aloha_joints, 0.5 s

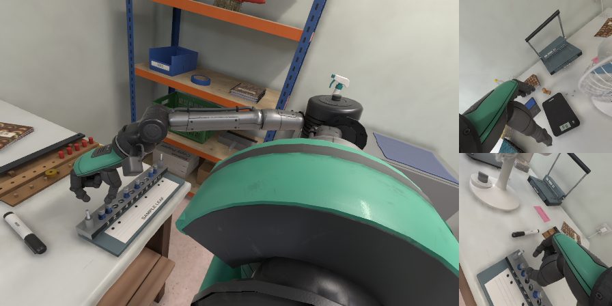R joints 89 105 -87 130 87 -40 -1, 427 -330 839, 4 2 -100, 89 45 5, 15, tips 16 27 124, 16 68 125, 7 45 69, -10 40 62, -22 41 56. L joints 103 54 -45 106 73 -108 41, 515 242 1132, 0 0 -100, -100 0 0, 96, tips 15 12 123, 21 -106 124, 4 -106 125, -13 -107 122, -28 -104 102. Torso joints 168. Base. Head -72 30. Camera 127 -86 1228, 15 -82 -55, -93 -31 21
[1.798, 0.935, -0.787, 1.854, 1.269, -1.887, 0.723, 1.00, 0.015, 0.012, 0.123, 0.021, -0.106, 0.124, 0.004, -0.106, 0.125, -0.013, -0.107, 0.122, -0.028, -0.104, 0.102, 1.552, 1.826, -1.521, 2.275, 1.513, -0.697, -0.021, 0.15, 0.016, 0.027, 0.124, 0.016, 0.068, 0.125, 0.007, 0.045, 0.069, -0.010, 0.040, 0.062, -0.022, 0.041, 0.056, 0.168, 0.000, 0.000, 0.000, -1.255, 0.524]

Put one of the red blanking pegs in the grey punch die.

[1.798, 0.935, -0.787, 1.855, 1.269, -1.887, 0.723, 1.00, 0.015, 0.012, 0.123, 0.021, -0.106, 0.124, 0.004, -0.106, 0.125, -0.013, -0.107, 0.122, -0.028, -0.104, 0.102, 1.563, 1.510, -1.421, 1.813, 1.641, -0.809, -0.160, 0.15, 0.015, 0.027, 0.124, 0.015, 0.068, 0.125, 0.007, 0.043, 0.074, -0.010, 0.040, 0.066, -0.021, 0.039, 0.059, 0.168, 0.000, 0.000, 0.000, -1.254, 0.524]
